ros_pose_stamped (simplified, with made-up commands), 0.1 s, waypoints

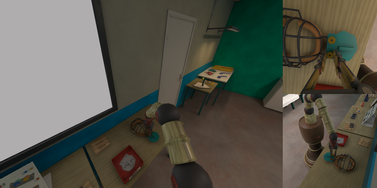R 657 -52 908, 0 0 -100, -76 -65 1, 26. Base. Camera 68 169 1770, 83 -21 -52, -24 -97 0
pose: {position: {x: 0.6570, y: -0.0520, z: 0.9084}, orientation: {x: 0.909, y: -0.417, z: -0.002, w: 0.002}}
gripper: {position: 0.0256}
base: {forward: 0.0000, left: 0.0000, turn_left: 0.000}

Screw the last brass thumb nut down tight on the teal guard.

pose: {position: {x: 0.6569, y: -0.0521, z: 0.9087}, orientation: {x: 0.711, y: -0.703, z: -0.002, w: 0.002}}
gripper: {position: 0.0209}
base: {forward: 0.0006, left: 0.0008, turn_left: 0.000}
